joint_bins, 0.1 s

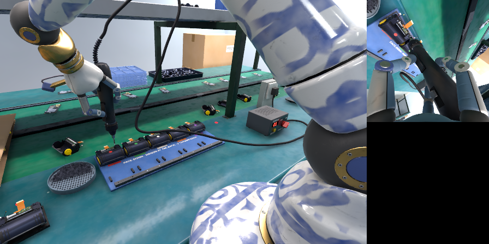R joints -17 37 16 84 -49 68 108, 601 114 188, 29 -50 -82, 46 -67 58, 40, tips 0 -35 146, 20 14 146, -20 14 146. Torso joints 479. Base. Camera 41 283 399, 69 -57 -44, -63 -78 3

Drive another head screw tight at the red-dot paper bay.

128 126 128 128 129 129 127 45 128 128 128 128 128 128 128 128 128 128 128 128 128
